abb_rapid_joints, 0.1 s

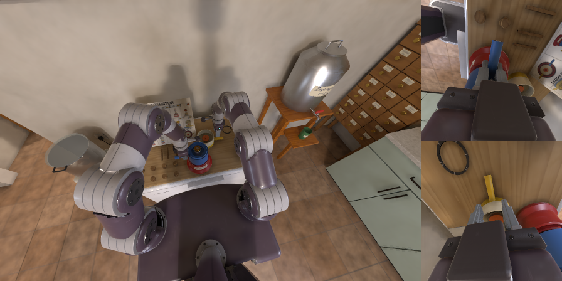R joints -1 60 18 65 1 37 91, 551 -176 114, -1 1 -100, -100 1 1, 44. L joints -22 25 46 87 0 21 112, 398 52 154, 1 0 -100, 100 0 1, 18. Torso joints 883. Base. Camera 11 -16 894, 52 -12 -84, -22 -98 0
T_ROB_R: MoveAbsJ [-1.3,59.9,18.2,64.9,0.8,37.2,91.2], vmax, fine, tool0;
T_ROB_R: g_MoveTo 43.8;
T_ROB_L: MoveAbsJ [-22.2,25.0,46.3,87.2,-0.2,20.8,112.2], vmax, fine, tool0;
T_ROB_L: g_MoveTo 18.0;
Set_torso [882.5];
Set_base [0.0,0.0,0.0];

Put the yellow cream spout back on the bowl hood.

T_ROB_R: MoveAbsJ [-1.3,60.0,18.2,64.8,0.8,37.2,91.2], vmax, fine, tool0;
T_ROB_L: MoveAbsJ [-22.1,25.0,46.3,87.2,0.2,20.9,111.8], vmax, fine, tool0;
T_ROB_L: g_MoveTo 0.0;
Set_base [0.0,-0.1,0.0];
